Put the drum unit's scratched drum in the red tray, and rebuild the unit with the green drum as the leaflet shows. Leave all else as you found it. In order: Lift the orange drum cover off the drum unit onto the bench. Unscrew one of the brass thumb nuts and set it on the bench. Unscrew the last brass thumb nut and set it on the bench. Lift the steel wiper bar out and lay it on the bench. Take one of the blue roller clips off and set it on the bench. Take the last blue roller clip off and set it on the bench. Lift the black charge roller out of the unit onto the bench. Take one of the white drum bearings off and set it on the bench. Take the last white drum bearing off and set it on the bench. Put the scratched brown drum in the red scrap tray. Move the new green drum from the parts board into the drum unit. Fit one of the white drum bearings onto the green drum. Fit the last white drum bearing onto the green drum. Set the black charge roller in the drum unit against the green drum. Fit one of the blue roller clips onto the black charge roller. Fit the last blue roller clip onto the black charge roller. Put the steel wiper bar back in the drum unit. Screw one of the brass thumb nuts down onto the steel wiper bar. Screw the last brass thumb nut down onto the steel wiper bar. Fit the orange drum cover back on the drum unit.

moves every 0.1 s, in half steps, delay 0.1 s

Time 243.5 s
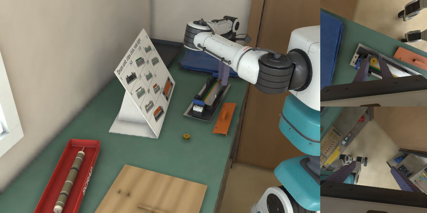C533 R697619546500600500596500527128e758571506 L572683575500600500528500404034e532603512

L500500500498392500500
L500500502500392500500
L500500500500392500500e500496500
L500500498498392500500
L502498500498392500500
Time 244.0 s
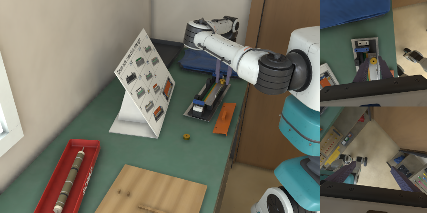C533 R697619546500600500596500527128e758571506 L571683575500600500596500473034e532603512

L502500500500390500500e502490502
L500500500500392500500
L500500500500392500500
L500500500500392500500
L500500500500392500500e502492502
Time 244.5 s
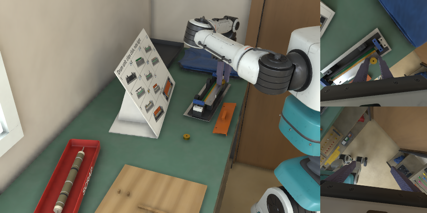C533 R697619546500600500596500527128e758570506 L572683575500600500573500568034e533601512

L500500500498392500500
L500500500498392500500
L500500500500392500500
L500500500500392500500e500492500
L500500500500398500466
